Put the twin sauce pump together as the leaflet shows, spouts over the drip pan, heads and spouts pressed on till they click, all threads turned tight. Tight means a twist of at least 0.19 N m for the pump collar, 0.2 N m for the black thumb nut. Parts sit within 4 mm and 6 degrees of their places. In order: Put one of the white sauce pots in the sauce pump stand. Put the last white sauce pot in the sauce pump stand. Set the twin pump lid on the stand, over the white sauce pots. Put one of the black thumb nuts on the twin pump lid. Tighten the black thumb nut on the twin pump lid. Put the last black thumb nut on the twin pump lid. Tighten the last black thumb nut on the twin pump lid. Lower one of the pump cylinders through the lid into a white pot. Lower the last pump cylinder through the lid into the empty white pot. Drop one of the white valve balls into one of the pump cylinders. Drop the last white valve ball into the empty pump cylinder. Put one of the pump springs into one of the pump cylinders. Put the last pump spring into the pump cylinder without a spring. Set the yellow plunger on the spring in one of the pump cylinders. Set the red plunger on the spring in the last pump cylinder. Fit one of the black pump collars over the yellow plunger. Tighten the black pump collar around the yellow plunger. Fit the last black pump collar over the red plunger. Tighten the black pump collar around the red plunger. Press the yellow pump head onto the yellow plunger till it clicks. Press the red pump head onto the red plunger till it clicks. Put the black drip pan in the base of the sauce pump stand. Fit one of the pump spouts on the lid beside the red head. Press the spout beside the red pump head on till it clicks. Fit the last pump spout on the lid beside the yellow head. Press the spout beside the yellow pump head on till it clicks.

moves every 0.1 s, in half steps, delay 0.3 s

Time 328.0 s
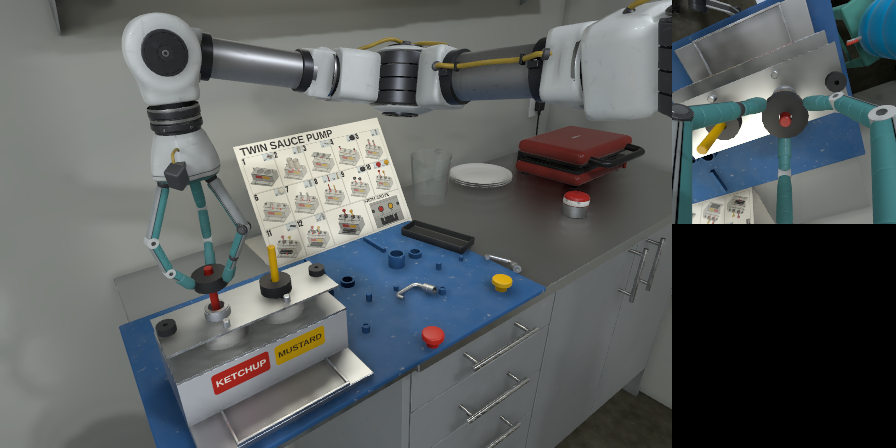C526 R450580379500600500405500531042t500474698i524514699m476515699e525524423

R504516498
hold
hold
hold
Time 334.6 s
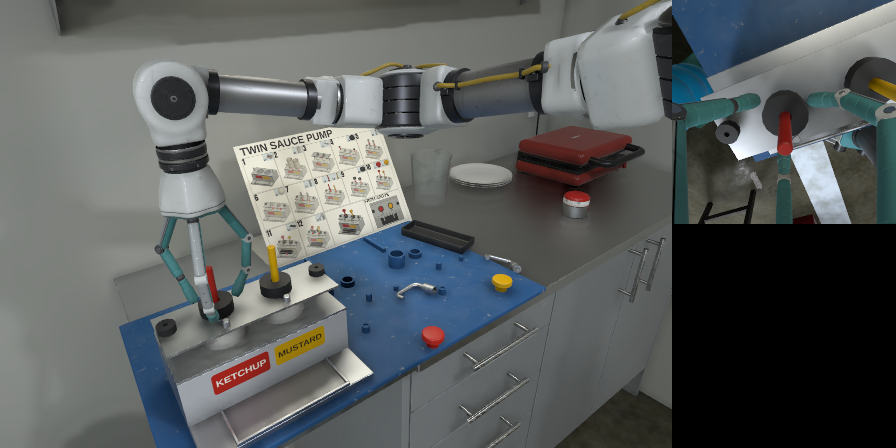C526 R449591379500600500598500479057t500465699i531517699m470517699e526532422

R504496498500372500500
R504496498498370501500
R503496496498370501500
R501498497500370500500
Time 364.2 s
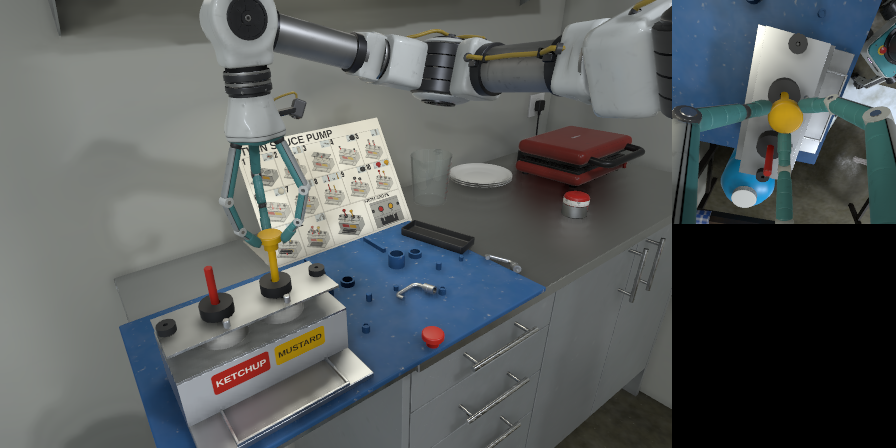C526 R470572392500600500530500405030t500480699i520512699m481511699e543523436

R504520498i462479482
R502522499
R502520499
hold
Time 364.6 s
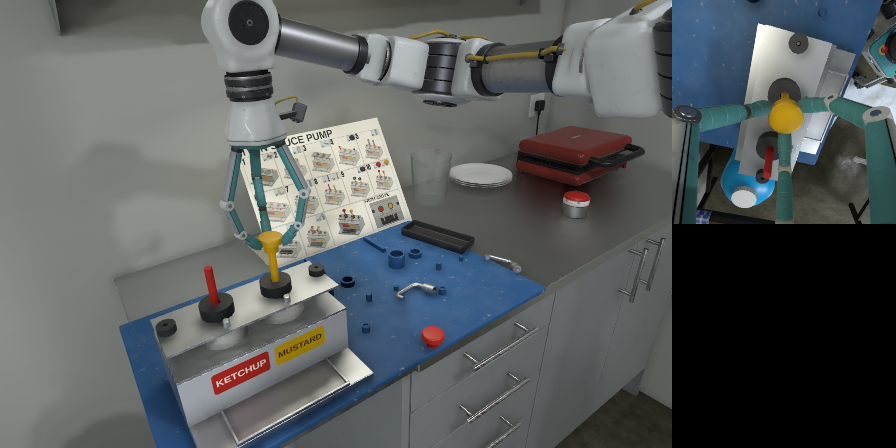C526 R470573392499600500530500405030t500480698i520511699m482511698e544523436

R504502498
R504494498
R502494499
R504494498
hold
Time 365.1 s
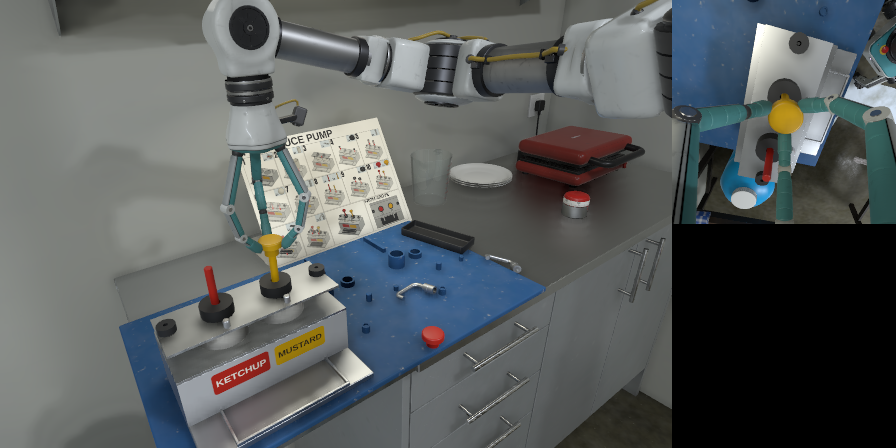C526 R470574392500600500530500405030t500480698i520511699m482511698e544524436

hold
R503496496
hold
hold
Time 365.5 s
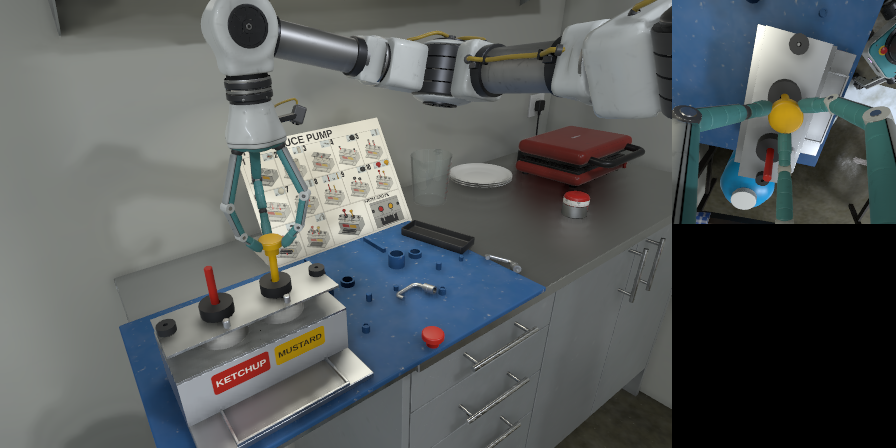C526 R470574392500600500530500405030t500480698i520511699m482511698e544524436

Rt500513496i480489492m519489493
Rt500500501i500500501m500500501
Rt500499500i501500500m499500500
Rt500499500i501501500m499501500
Rt500499499i501501499m499501499
Rt500498500i501501500m498501500
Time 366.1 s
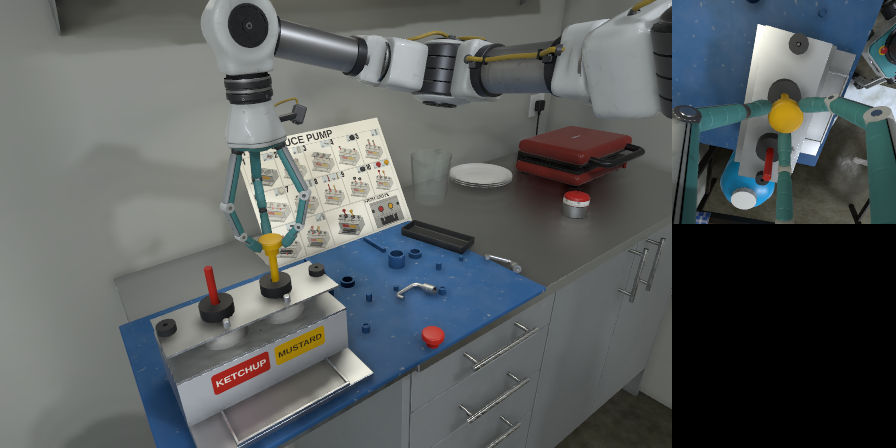C526 R470574392500600500530500405033t500479699i521512700m480512699e544524436

Rt500490500i507504500m493504500
Rt500489501m492504501
hold
hold
R505486497t500499500m499500500
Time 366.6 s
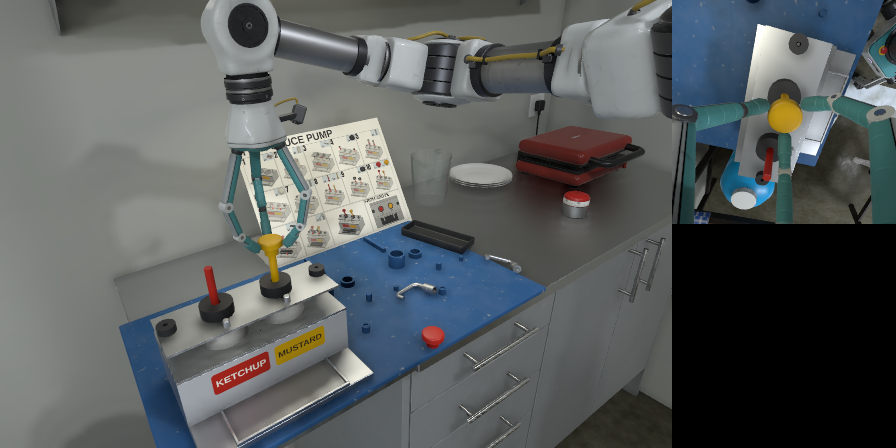C526 R470574392500600500530500405041t500474699i524514699m477514699e544524436

R513470498m499500500
R535462498
R566470498
R591498499
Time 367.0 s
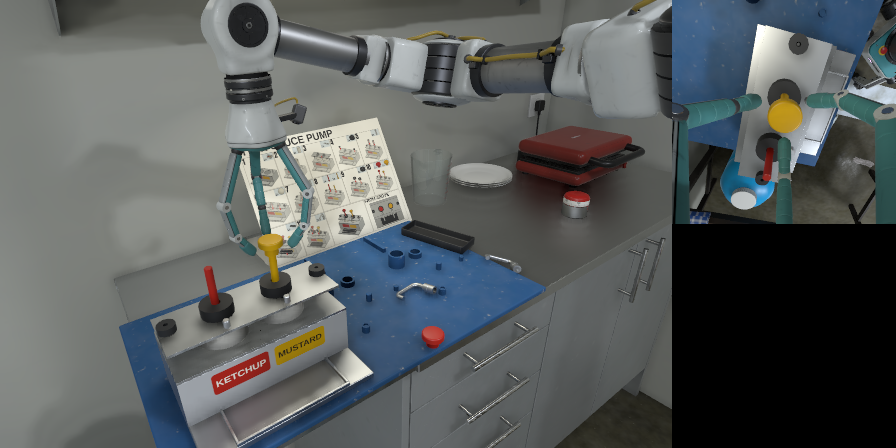C526 R470573392500600500530500405054t500466699i529517699m471517700e544523436

R600532499
R600562499
R596576499
R595580497
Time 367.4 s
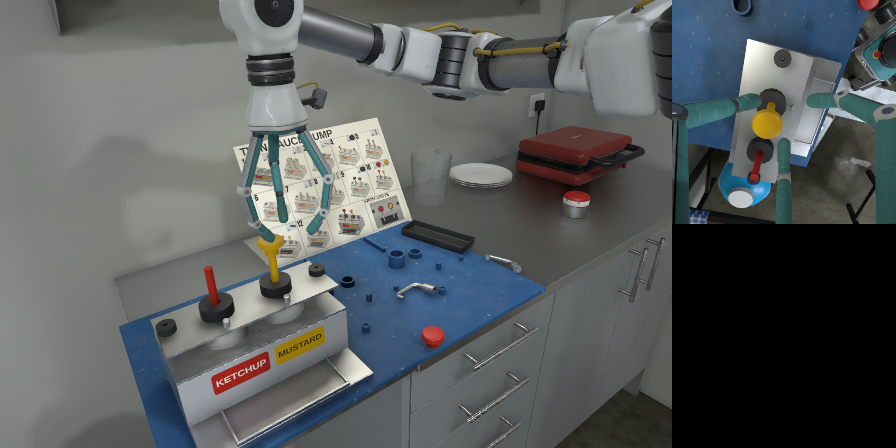C526 R480569392499600500530501405055t500466699i529517699m470517700e551521440

R595580497
R597580497
R595580497
R595582497
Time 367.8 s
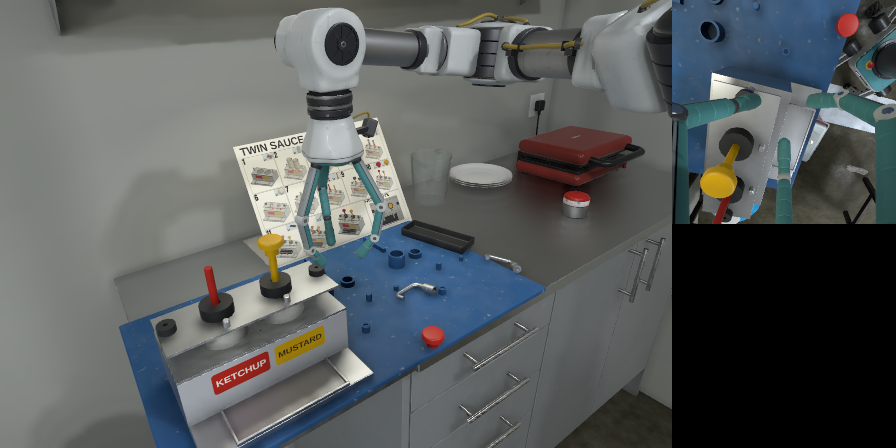C526 R497582393499600501530501405055t500466699i529517699m470517700e568517445

R596582499
R591578499
R584572498
R568562497
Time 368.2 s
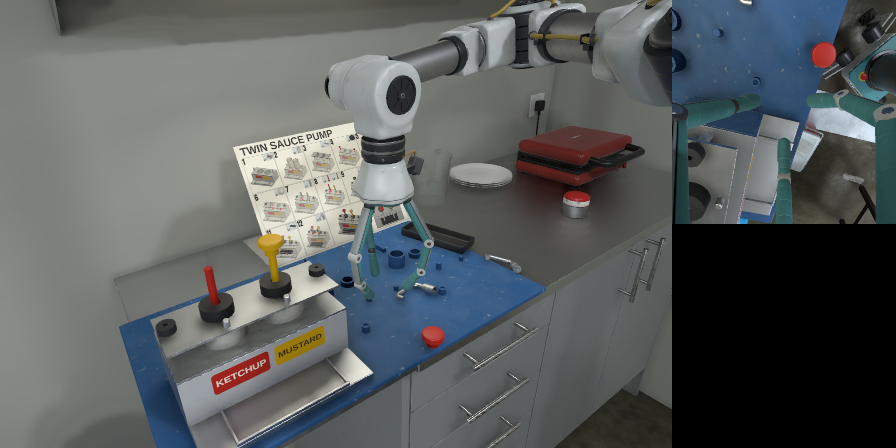C526 R514598392500600501530501405055t500466699i529517699m470517700e582510447

R547548496
R528532497
hold
R504504498
